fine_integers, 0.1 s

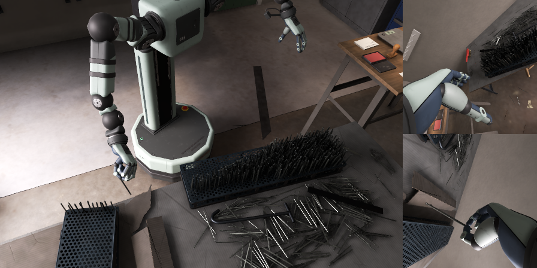R 444 -631 266, 25 -73 -63, 96 26 7, 0, tips 15 32 91, 16 45 92, 6 36 57, -8 35 51. L 504 221 409, 0 0 -100, -100 0 0, 81, tips 13 10 103, 18 -89 104, 3 -89 105, -11 -90 102. Base. Camera 987 -880 1161, -42 49 -76, 73 68 4
44410,-63097,26622,14451,18295,-5986,0,1503,3201,9092,1570,4490,9164,556,3641,5726,-826,3469,5072,50432,22066,40906,22202,-22204,-28,8060,1261,1029,10332,1773,-8900,10427,338,-8949,10526,-1055,-9013,10209,0,0,0

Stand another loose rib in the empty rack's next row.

42875,-68297,26704,14404,18247,-6027,25,1540,3410,9004,1614,4270,9014,549,3638,5780,-824,3471,5063,50393,22010,40923,22210,-22210,-16,8060,1261,1029,10332,1773,-8900,10427,337,-8949,10526,-1055,-9013,10209,-7,-23,2
